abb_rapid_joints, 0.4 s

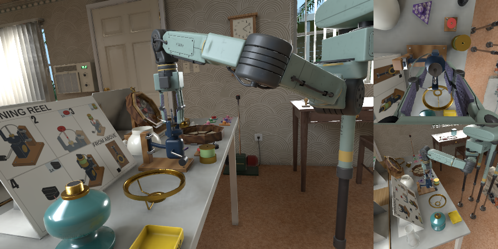R joints -42 107 75 92 72 104 49, 729 -64 175, 0 0 -100, -97 25 0, 42. Torso joints 591. Camera 653 715 306, 4 -98 -20, -100 -2 -8
MoveAbsJ [-41.7,106.8,74.6,92.4,71.9,104.0,49.2], vmax, fine, tool0;
g_MoveTo 41.7;
Set_torso [591.2];

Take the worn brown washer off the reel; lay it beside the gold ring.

MoveAbsJ [-41.8,106.4,74.9,92.8,72.2,103.6,49.1], vmax, fine, tool0;
